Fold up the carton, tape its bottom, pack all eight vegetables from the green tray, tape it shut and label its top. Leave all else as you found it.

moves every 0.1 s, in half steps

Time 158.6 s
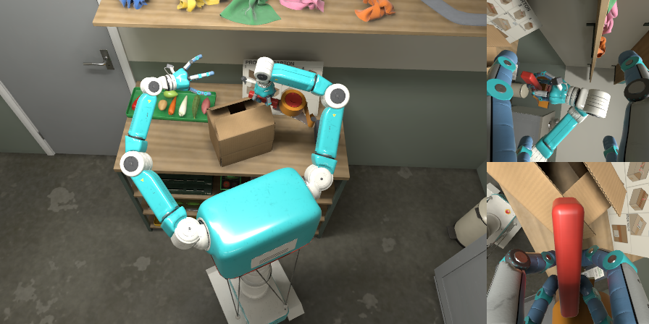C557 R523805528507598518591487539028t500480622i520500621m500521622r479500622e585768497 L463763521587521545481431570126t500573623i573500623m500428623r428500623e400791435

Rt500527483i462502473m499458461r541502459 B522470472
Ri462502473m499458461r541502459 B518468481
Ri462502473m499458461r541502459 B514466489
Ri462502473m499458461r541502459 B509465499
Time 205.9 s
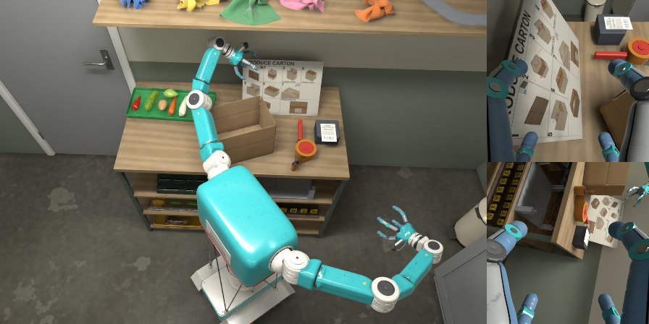C557 R650868414445537575542434563111t500438623i562500623m500562623r438500623e620836331 L504831604574567499546448428110t500561623i561500623m500438623r438500623e446829545

B498443495
B498444484
B498444488
B499443496
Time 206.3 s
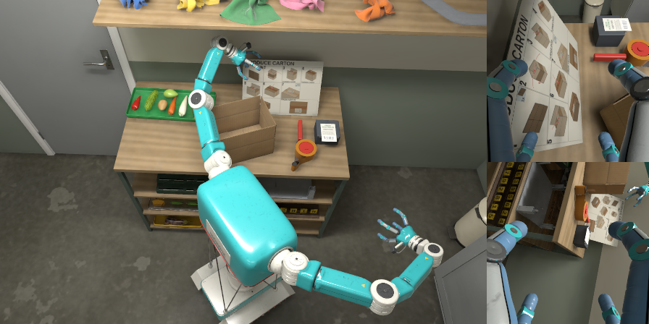C557 R650868410447537576543434562111t500438623i562500623m500562623r438500624e619836329 L510831604574567497544448427110t500561623i561500623m500438623r438500623e448829545

B499443494
B499442498
B498442500
B498442496
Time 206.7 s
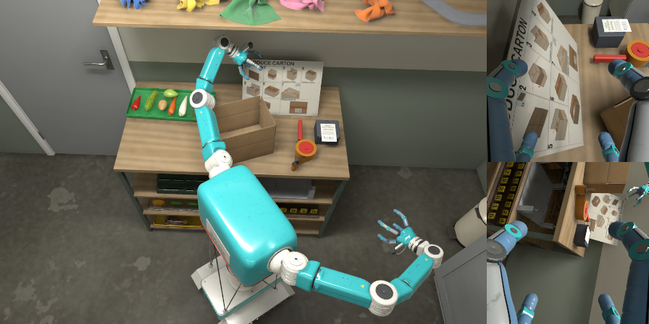C557 R649868410448537577543434562111t500438623i562500623m500562623r438500623e618836328 L510831604574567496544448427110t500561623i561500623m500438623r438500623e449829546

B497442488
L502498496 B498442485
B498442484
B499441493
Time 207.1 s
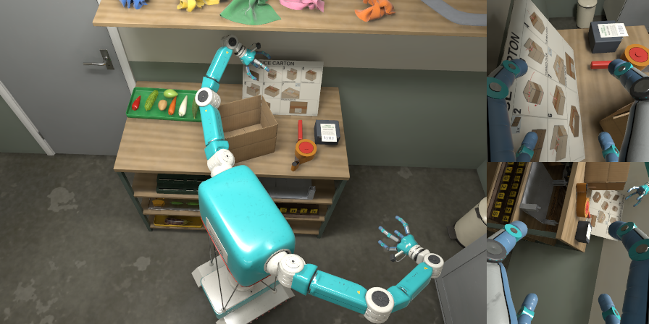C557 R649868402452537579547434559111t500438623i562500623m500562623r438500623e614836322 L521831603574567492540448425110t500561623i561500623m500438623r438500623e456830549

B499441500
B498441498
B497440495
B497441489
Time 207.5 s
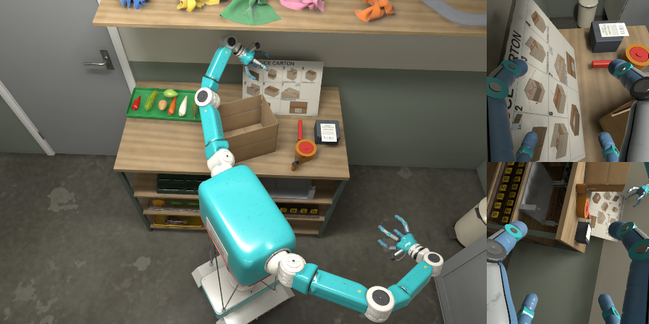C557 R649868402452537579546434559111t500438623i562500623m500562623r438500623e614836323 L520831603574567493540448425110t500561623i561500623m500438623r438500623e455829548

B498441483
B498441483
B499440496
B498439500
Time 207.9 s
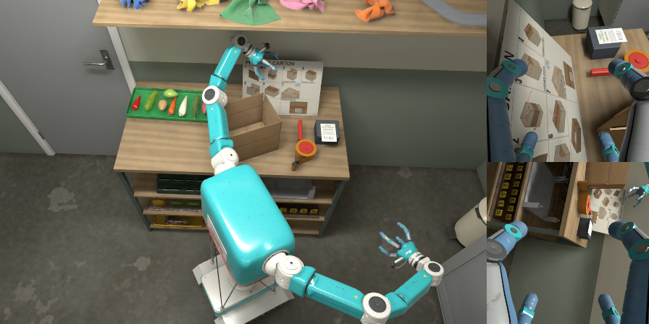C557 R649868395456537582550434557111t500438623i562500623m500562623r438500623e610836317 L531831603573567489536448423110t500561623i561500623m500438623r438500623e463829551

B497439498
B497439489
B497440479
B498440486
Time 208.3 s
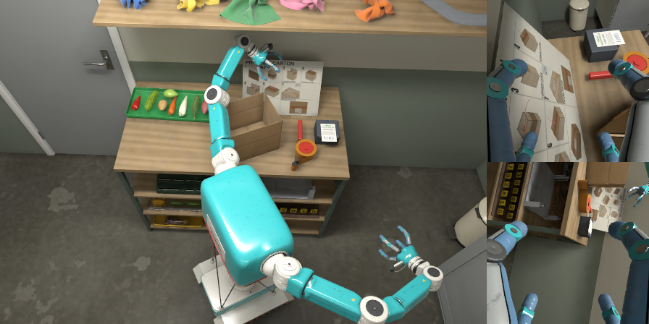C557 R649868390458537583551434555111t500438623i562500623m500562623r438500623e608836315 L536831601573567487534448422110t500561623i561500623m500438623r438500623e466829552

B498439497
B498438501
B497438497
B497438493
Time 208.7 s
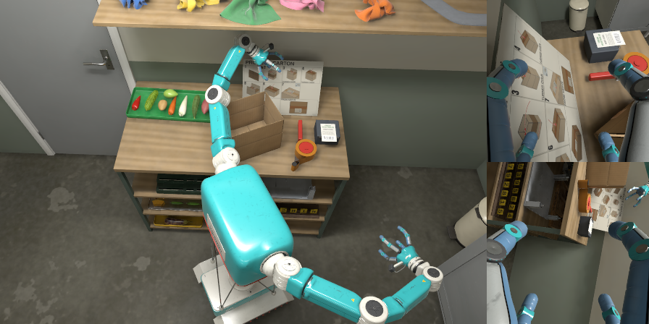C557 R648868391458537583551434555111t500438623i562500623m500562623r438500623e607836314 L536831602573567487534448422110t500561623i561500623m500438623r438500623e467829552

B497439489
B497438490
B497438494
B498438493
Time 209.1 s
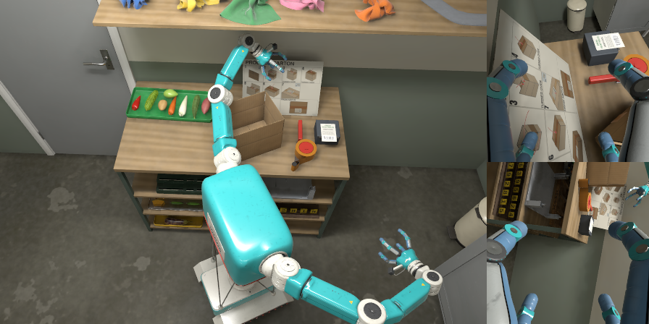C557 R648868387460537584552434554111t500438623i562500623m500562623r438500624e605836312 L541831601573567485532448421110t500561623i561500623m500438623r438500623e470829553

B498437493
B498436503
B498436511
B496437502
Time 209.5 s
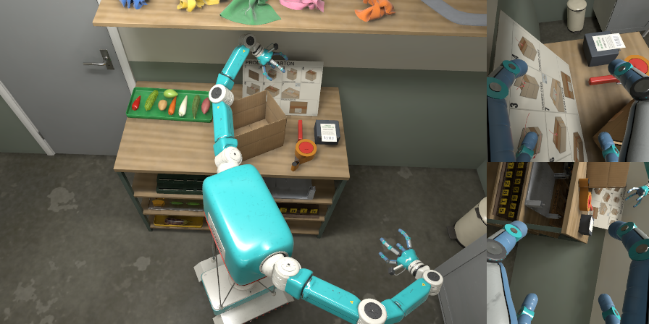C557 R648868388460537584552434554111t500438623i562500623m500562623r438500623e605837312 L540831601573567485532448421110t500561623i561500623m500438623r438500623e471829553

B496438491
hold
hold
hold
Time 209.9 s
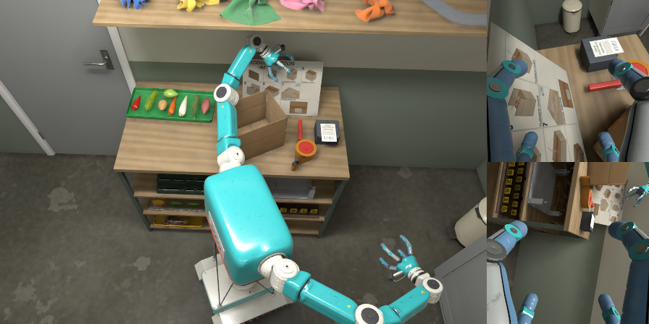C557 R648868382463537585554434552111t500438623i562500623m500562623r438500624e602836308 L548831599572567482529448420110t500561623i561500623m500438623r438500623e477829554

L490496501 B497437510
hold
B495440485
B496440477
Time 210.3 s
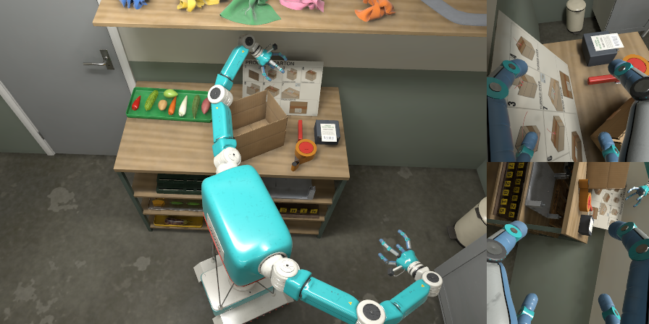C557 R647868385461537584553434553111t500438623i562500623m500562623r438500624e605836311 L543831600572567484531448421110t500561623i561500623m500438623r438500623e471829553

L506498499 B498440486
B499438500
L498498502 B499437516
B497437512
